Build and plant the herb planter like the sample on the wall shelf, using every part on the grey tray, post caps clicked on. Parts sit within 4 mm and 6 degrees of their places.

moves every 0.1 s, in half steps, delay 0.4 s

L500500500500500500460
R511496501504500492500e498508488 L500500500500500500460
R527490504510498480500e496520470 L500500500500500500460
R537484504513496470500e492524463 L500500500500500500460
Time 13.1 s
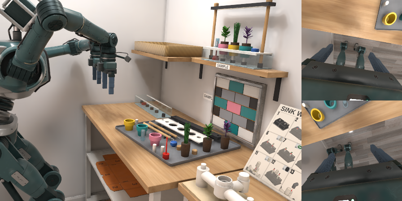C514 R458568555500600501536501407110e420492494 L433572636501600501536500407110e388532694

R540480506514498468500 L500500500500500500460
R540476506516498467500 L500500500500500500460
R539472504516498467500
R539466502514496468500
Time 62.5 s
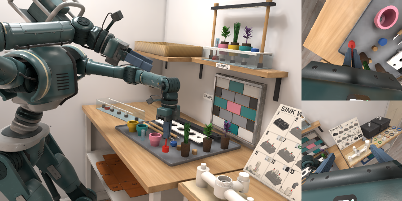C514 R504526453592540499499501400110e393514410 L525605528500600500557500582005e485553589

L463470597501494502500
L463474597501494502500
L461478598501494502500
L461484598
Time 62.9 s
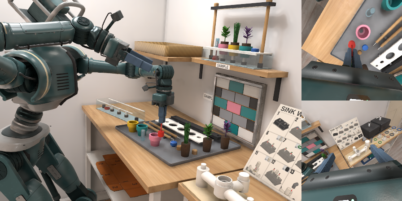C514 R504525453592540499499500400110e393514410 L520596547501600500555500584005e484550610

L462492599501496502500
L464498599501494502500
L471502588
L477504575502496499500
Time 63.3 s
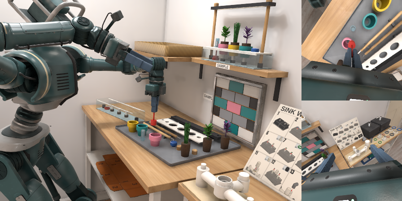C514 R504525453592540499499500400110e393514410 L511590568500600499551500586005e477548630

L484504558
L488500540
L494498519
hold
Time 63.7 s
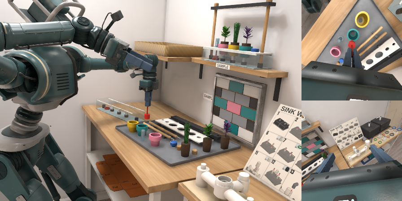C514 R504525453592540499499500400110e393514410 L504590587500600499548501588005e465548648

hold
hold
B502497502
B505490507
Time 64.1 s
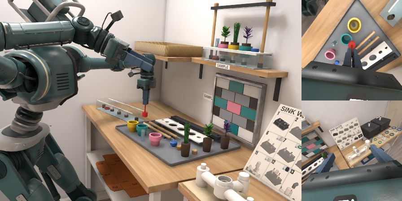C514 R504525453592540499499500400110e393514410 L502590594500600500547500588005e458548654

B508483512
B511477516
L500500500 B514473519
B517469522
B518467523
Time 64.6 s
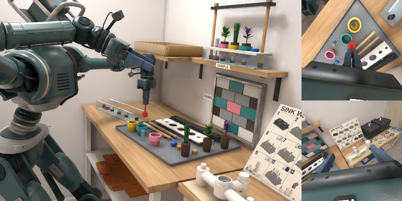C514 R506525452592540500500500400110e396514406 L502590593500600500546500589005e458548651

B518466524
B517466523
B516468522
B514472520
